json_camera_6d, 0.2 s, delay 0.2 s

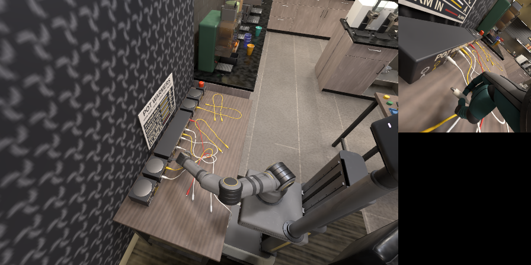R -85 176 1147, -13 62 78, 31 -72 62, 1, tips 15 28 91, 15 47 92, 6 38 52. Base. Camera 1850, 3 -65 -76
{"arm": {"position": [-0.085, 0.176, 1.147], "rotation": [-0.943, -0.319, 0.100, 0.309, -0.718, 0.624], "gripper": 0.001, "thumb": [0.015, 0.028, 0.091], "index": [0.015, 0.047, 0.092], "middle": [0.006, 0.038, 0.052]}, "base": [0.000, 0.000, 0.000]}

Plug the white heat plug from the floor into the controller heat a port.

{"arm": {"position": [-0.085, 0.176, 1.147], "rotation": [-0.943, -0.319, 0.100, 0.309, -0.718, 0.624], "gripper": 0.000, "thumb": [0.017, 0.044, 0.082], "index": [0.020, 0.031, 0.079], "middle": [0.006, 0.038, 0.052]}, "base": [0.000, 0.000, 0.000]}
